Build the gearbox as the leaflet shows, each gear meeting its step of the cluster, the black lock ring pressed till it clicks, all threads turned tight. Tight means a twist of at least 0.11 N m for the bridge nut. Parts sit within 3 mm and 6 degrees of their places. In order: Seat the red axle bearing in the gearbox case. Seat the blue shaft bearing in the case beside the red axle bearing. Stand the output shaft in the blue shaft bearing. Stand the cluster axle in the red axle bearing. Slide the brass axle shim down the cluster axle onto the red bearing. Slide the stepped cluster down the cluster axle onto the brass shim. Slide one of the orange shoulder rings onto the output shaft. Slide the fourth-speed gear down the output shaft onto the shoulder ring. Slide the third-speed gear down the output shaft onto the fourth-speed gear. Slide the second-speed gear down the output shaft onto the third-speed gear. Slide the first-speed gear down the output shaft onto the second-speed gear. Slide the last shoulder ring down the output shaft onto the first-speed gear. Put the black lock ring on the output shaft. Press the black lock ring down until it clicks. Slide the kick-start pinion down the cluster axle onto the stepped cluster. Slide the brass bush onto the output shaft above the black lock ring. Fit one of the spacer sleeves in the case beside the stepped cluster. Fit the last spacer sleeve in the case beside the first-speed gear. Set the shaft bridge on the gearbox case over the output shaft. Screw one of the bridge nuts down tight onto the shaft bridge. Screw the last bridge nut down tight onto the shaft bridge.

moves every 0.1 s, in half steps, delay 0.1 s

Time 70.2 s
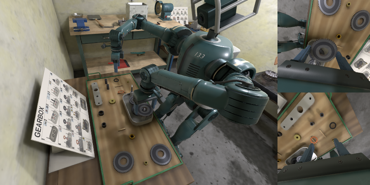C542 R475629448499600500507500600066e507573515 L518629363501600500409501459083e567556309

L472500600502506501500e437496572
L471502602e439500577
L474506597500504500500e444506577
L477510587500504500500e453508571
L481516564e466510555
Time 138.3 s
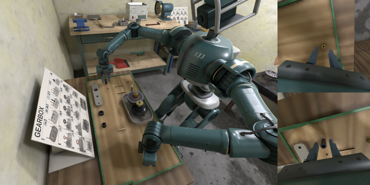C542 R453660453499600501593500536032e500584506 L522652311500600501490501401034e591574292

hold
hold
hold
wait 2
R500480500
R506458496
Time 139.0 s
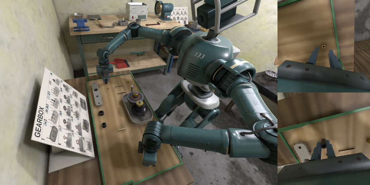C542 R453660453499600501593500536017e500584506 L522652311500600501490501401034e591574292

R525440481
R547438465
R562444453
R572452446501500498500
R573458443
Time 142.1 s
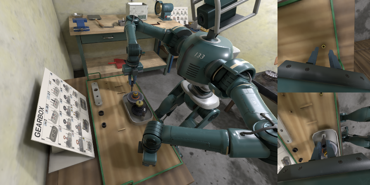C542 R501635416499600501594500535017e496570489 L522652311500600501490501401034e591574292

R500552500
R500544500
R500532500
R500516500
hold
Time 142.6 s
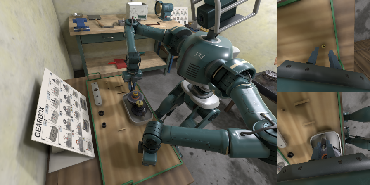C542 R501645416499600501594500535017e495573488 L522652311500600501490501401034e591574292

hold
R500500500500500500510
hold
hold
hold
R500488500
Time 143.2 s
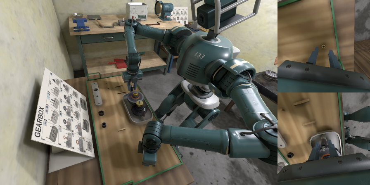C542 R501645416499600500594500535027e495574488 L522652311500600501490501401034e591574292

R500468500
R496442500
R491416500
R468430502500500500533
R433482504
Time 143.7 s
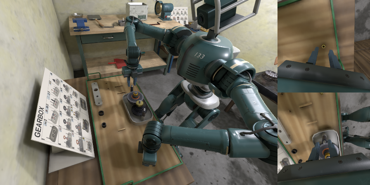C542 R500634416499600500594501535027e496569490 L522652311500600501490501401034e591574292

R406522509e497514501
R398540512e496518496
R399540510
R402540509
R400542508
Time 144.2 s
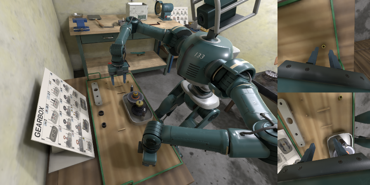C542 R478636418500600501594500535060e496572489 L522652311500600501490501401034e591574292

R402542509
R399542510
R400542508
R411538507
R432528506
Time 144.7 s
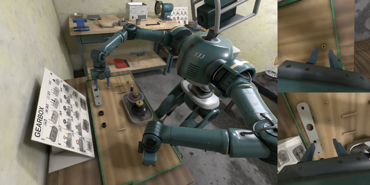C542 R451647421500600501594500535060e494580480 L522652311500600501490501401034e591574292

R458518504
R480508499
hold
hold
R500500500
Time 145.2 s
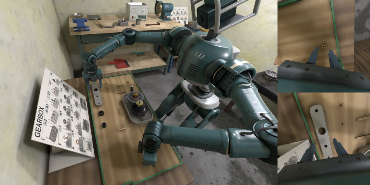C542 R441651422500600501594500535060e493584474 L522652311500600501490501401034e591574292

R500508500
R500524500
R500536500
R500540500500498500500
R500538500
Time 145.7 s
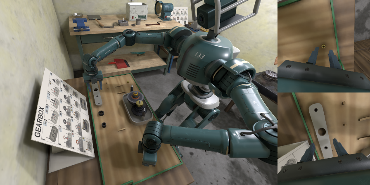C542 R441656422499600501594500535060e493587473 L522652311500600501490501401034e591574292

R500532500
R500522500
hold
hold
R502500501500500500460
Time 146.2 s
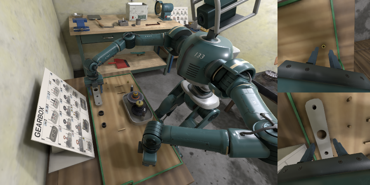C542 R441662422499600501593500536060e493590472 L522652311500600501490501401034e591574292

R502500501500500500460
R500500500500500500460
R500500500500500500460
R500500500500500500460
R500500500500500500490
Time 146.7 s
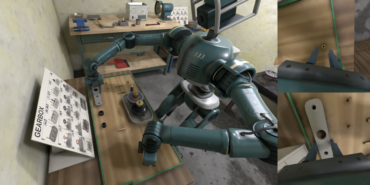C542 R441662422499600501593500536042e493590472 L522652311500600501490501401034e591574292

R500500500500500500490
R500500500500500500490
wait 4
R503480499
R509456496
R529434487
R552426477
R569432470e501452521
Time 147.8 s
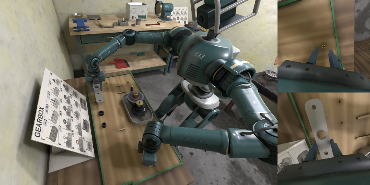C542 R446653420499600501593501536041e493585475 L522652311500600501490501401034e591574292

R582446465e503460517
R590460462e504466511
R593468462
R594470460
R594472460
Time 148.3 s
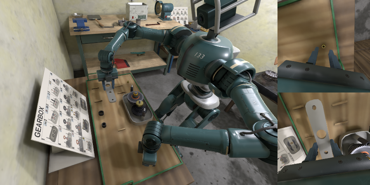C542 R468641411499600501593501536032e494575479 L522652311500600501490501401034e591574292

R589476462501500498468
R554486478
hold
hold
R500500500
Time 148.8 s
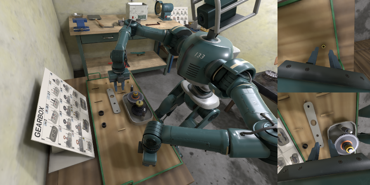C542 R482637404499600501593501536024e494572477 L522652311500600501490501401034e591574292

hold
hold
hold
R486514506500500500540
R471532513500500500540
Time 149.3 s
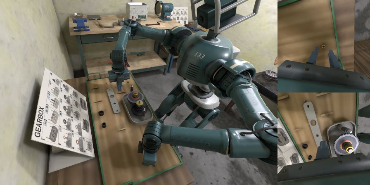C542 R481637405499600501593501536001e494572477 L522652311500600501490501401034e591574292

R454554520500500500540
R447564521499498502540
R457564519499498502540
R474550512500500500532
R489526504
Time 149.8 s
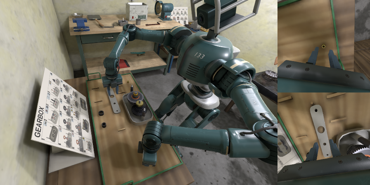C542 R471652409499600501593500537046e493580478 L522652311500600501490501401034e591574292

hold
hold
hold
R500516500
R500532500
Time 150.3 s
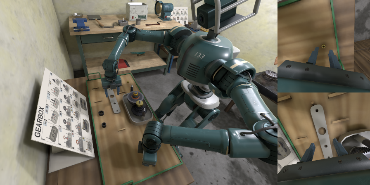C542 R471654409499600501593501537060e493581478 L522652311500600501490501401034e591574292

R502542501
R500540500
R502536501
R500526500
R501514498
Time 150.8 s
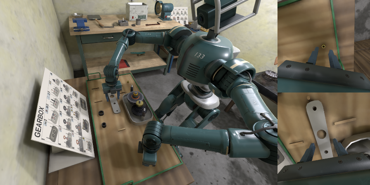C542 R471664410499600501593500537060e493586476 L522652311500600501490501401034e591574292

hold
R500500500
R500500500500500500460
R500500500500500500460
R500500500500500500460
R500500500500500500460
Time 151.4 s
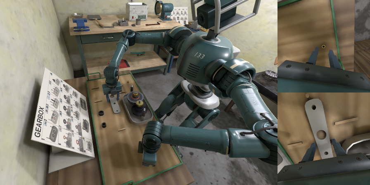C542 R471665409499600501593501537050e493587476 L522652311500600501490501401034e591574292

R500500500500500500460
R500500500500500500490
R500500500500500500490
R500500500500500500490
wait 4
R500478500
R500454500
R506424496
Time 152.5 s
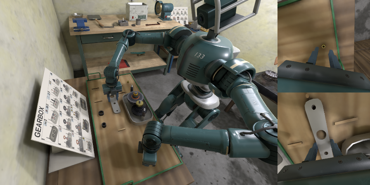C542 R471663410499600501593500537041e493586476 L522652311500600501490501401034e591574292

R516408495e503448508
R531402487
R548410479
R565428472
R580444466
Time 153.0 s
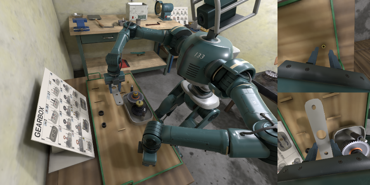C542 R477641407499600501593501536041e494574478 L522652311500600501490501401034e591574292

R589462462
R591474461
R590484462
R587490465
R565502472
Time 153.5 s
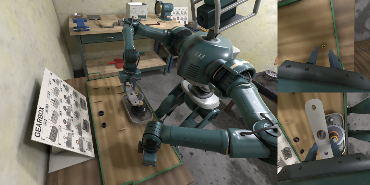C542 R502632396499600501593501536041e495567468 L522652311500600501490501401034e591574292

R540512482
R519514494
hold
hold
hold
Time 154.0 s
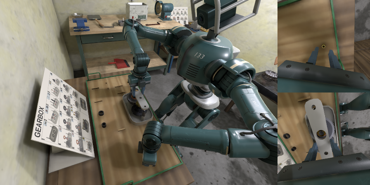C542 R510634393499600501593501536041e495568465 L522652311500600501490501401034e591574292

R501498498500502500500
R499502497
R498506499
R500510500
R500510500
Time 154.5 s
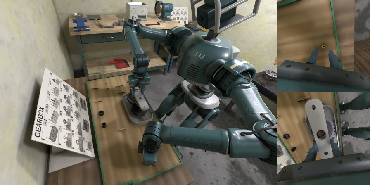C542 R509635393499600501593501536041e495568464 L522652311500600501490501401034e591574292

R500510500e500498500
R500508500
R500508500
R500510500
R500510500
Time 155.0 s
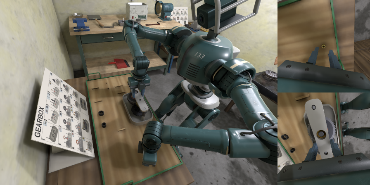C542 R509637393499600501593501536041e495569464 L522652311500600501490501401034e591574292

R500508500
R500508500
R500508500
R500506500
hold
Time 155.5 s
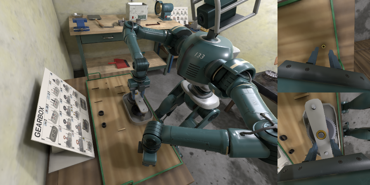C542 R509640393499600501593501536041e495570464 L522652311500600501490501401034e591574292

hold
R500502500500500500510
hold
hold
hold
R498488504500498500500 L500504500500508500500
